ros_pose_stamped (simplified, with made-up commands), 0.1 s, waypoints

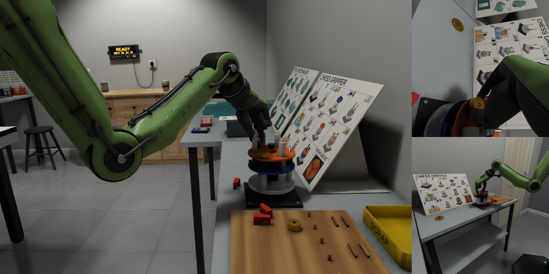R 573 -180 133, 14 -31 -94, 92 40 0, 9, tips 15 30 124, 15 63 125, 6 45 62, -11 43 56. Base. Camera 55 -676 352, 56 78 -27, 81 -59 -5
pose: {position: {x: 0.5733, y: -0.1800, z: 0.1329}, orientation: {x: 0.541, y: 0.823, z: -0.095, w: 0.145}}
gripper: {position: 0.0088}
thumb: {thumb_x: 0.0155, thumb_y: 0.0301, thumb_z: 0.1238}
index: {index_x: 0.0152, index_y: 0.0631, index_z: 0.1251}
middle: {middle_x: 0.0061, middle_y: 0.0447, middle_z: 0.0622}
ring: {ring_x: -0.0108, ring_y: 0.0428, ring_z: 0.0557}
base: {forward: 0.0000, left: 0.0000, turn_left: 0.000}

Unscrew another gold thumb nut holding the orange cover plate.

pose: {position: {x: 0.5734, y: -0.1802, z: 0.1318}, orientation: {x: 0.542, y: 0.822, z: -0.094, w: 0.145}}
gripper: {position: 0.0000}
thumb: {thumb_x: 0.0165, thumb_y: 0.0301, thumb_z: 0.1238}
index: {index_x: 0.0152, index_y: 0.0621, index_z: 0.1251}
middle: {middle_x: 0.0060, middle_y: 0.0448, middle_z: 0.0622}
ring: {ring_x: -0.0108, ring_y: 0.0429, ring_z: 0.0556}
base: {forward: -0.0001, left: 0.0000, turn_left: 0.000}
